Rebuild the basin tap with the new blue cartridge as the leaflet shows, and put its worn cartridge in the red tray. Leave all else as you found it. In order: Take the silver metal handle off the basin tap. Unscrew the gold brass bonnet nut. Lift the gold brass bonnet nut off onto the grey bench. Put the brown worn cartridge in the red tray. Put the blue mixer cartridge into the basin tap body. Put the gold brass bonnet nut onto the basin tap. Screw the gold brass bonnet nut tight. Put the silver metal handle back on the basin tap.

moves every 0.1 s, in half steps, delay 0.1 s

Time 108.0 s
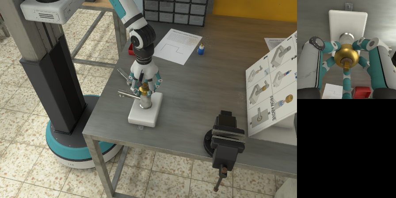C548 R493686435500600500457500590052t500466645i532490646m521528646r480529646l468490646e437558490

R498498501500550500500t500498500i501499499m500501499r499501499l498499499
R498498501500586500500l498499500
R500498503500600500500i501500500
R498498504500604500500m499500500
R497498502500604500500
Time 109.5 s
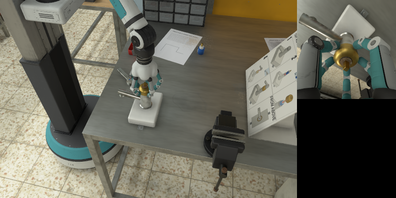C548 R493686435500600500581500441055t500464646i534489646m521529645r479529645l466488646e437558490

R498498501500604500500
R498498501499604498500
R498498501499604498500
R498496501500604500500
R498498501500604500500
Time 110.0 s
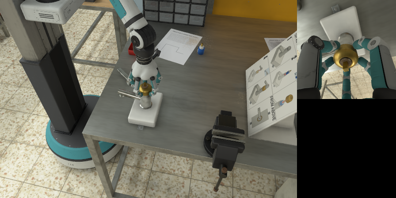C548 R493686435500600500495500400055t500465645i534489646m521529645r479529645l466488646e437558490

R498498501500604500500
R497498502500602500500
R497498502500602500500
R498498501500604500500
R498498501500604500500t500499500i501500500m501501500r500500501l499500500
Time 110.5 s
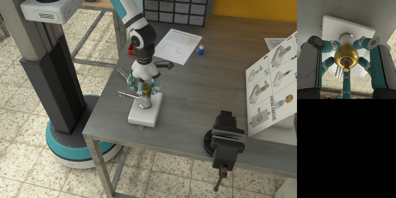C548 R493686435500600500414500448055t500465645i534489646m521529645r479530645l466488646e437558490

R498498501499604498500t500498501m501501501r499501501
R498498501499604498500
R498498501500572500500t500498501i501499501m501501501l499500501
R497498500500530500500i502499500m501501500r499501500
Rt500499500i502499500
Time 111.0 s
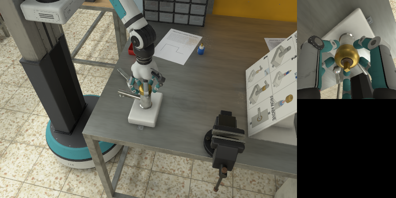C548 R493686435500600500404500527058t500463646i535489646m522530646r479530646l464488646e437558490

Rt500499500i501500500l499500500
Rt500501500r499500501l501500500
R497498502500498500500t500504500i497501501m498497500r501497501l504502500
R498498501500494500500r502497500l505502500
R498498501500492500500t500505500i496501500m497497500r503496500l505502500
R498498501500492500500i495502500m497497500r503496500
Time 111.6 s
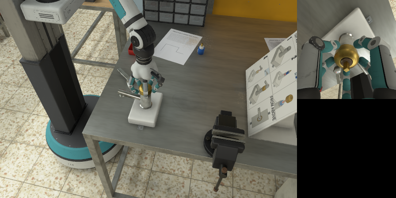C548 R493686435500600500404500526055t500465646i535489647m521529646r478529647l467489647e437558490

R498498501500492500500t500503499i494502498m497496499r503495498l506502498
R498498501500492500500t500511495i484505493m490486493r511486492l517506492
R498498501500464500500t500518491i475508487m485478487r517478486l527509486
R498498501500424500500t500517492i477507489m486480488r515480488l525509487
R498496501500402500500t500516493
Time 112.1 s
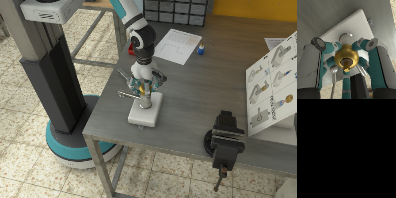C548 R493686435500600500401500511049t500469646i530490646m519527646r480527646l469490646e437558490

R498496501500396500500t500516493i478507489m485480488r515479488l525509487
R498496501499396498500i477508488
R497496500499396498500
R497496500500396500500
R499496498500396500500
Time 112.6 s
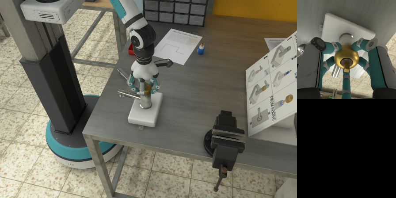C548 R493686436500600500434500425048t500469645i530490645m519526645r480527646l469489646e437558490

R499496498500396500500
R499496498500396500500
R499496498500396500500
R499496498499396498500
R499496498499396498500t500517492i478507489l525511487
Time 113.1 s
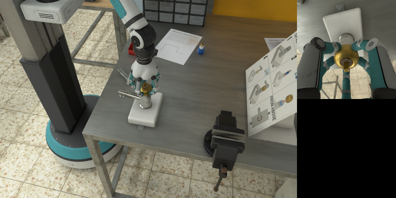C548 R493686436499600500527500404048t500469646i530490645m519526645r480526646l469489646e437558490

R499496498500396500500
R502496499500396500500
R502496499500396500500
R502496499499396498500
R502498499499396498500
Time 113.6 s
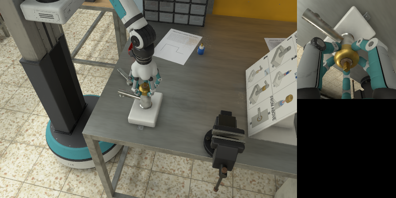C548 R493686436499600500595501470048t500469646i530490645m519526645r481526646l469490646e437558490

R502498499500396500500
R502498499500396500500
R500498500500396500500
R501498502500396500500
R501498502502394499500i478508489r513479488l525509487
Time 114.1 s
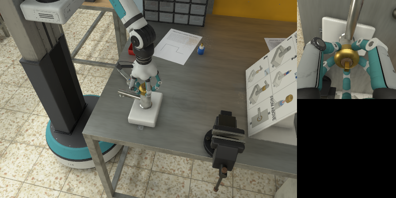C548 R493686435500600500578500563048t500469646i530490645m520526645r481527646l470490646e437558490

R501498502502394499500
R501498502500396500500
R501498502500396500500
R500498503500396500500
R500498503500416500500
